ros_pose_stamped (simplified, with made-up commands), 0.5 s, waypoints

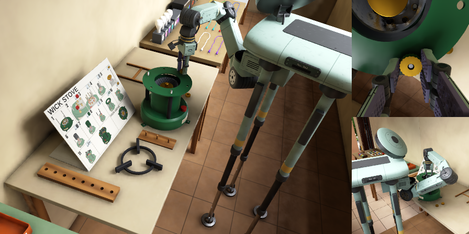R 464 158 243, -1 0 -100, 84 -54 -1, 27. Base. Camera -123 1125 959, 39 -63 -67, -80 -60 10
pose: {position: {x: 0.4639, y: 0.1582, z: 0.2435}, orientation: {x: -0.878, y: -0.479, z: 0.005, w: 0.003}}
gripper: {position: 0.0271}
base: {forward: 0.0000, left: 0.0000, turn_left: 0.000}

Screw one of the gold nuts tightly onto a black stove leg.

pose: {position: {x: 0.4642, y: 0.1587, z: 0.2418}, orientation: {x: -0.997, y: 0.081, z: 0.003, w: 0.005}}
gripper: {position: 0.0004}
base: {forward: -0.0003, left: 0.0005, turn_left: 0.000}
